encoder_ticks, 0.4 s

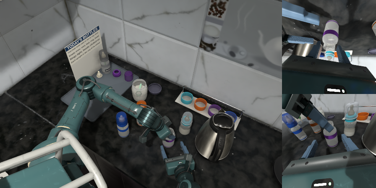R joints 81 20 -105 94 127 2 133, 479 154 83, 25 93 -26, 97 -25 0, 79. L joints 89 56 -87 120 64 -78 64, 496 213 111, 51 -2 -86, 2 100 -1, 52. Torso joints 356. Base. Camera 167 -205 998, 27 58 -77, 89 -45 -2
2968,2270,858,3115,3494,2073,3563,79,3058,2689,1063,3411,2772,1161,2782,52,356,0,0,2048

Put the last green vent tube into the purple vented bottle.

2969,2270,857,3116,3494,2074,3563,79,3072,2693,1074,3417,2791,1145,2777,52,356,0,0,2048
